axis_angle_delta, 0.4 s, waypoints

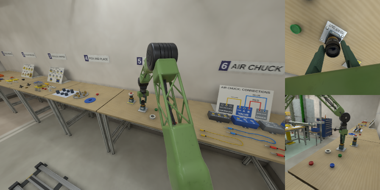R 893 121 89, 0 0 -100, -32 95 0, 48. Base. Camera 31 188 639, 88 -6 -46, -7 -100 0

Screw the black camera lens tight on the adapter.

position: 0.0 0.0 0.0; rotation: 0.00 0.00 1.00 12.9
base: 0.0 0.0 0.0
